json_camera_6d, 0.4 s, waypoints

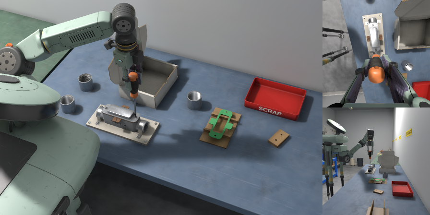R -95 -84 1478, 5 69 72, 53 -63 57, 31. Base. Camera 1249, -5 -69 -72
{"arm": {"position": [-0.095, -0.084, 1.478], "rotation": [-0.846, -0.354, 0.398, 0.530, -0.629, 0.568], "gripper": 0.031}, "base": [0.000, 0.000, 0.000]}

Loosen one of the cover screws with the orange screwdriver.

{"arm": {"position": [-0.096, -0.085, 1.476], "rotation": [-0.641, -0.532, 0.553, 0.766, -0.488, 0.418], "gripper": 0.000}, "base": [0.000, 0.000, 0.000]}
